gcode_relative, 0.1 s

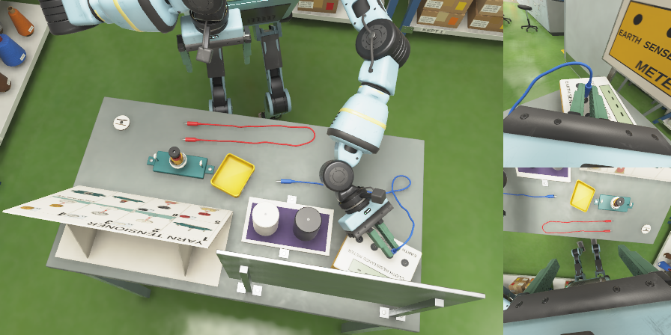R 423 -88 332, 0 0 -100, 0 -100 0, 110. L 822 233 95, 81 47 -35, 50 -87 -2, 11. Camera 978 -78 1080, -38 3 -92, 15 99 -3

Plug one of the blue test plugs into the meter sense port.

T2 G91 G1 X0.1 Y0.0 Z-2.2 A0.0 B0.0 C0.0 S0.0
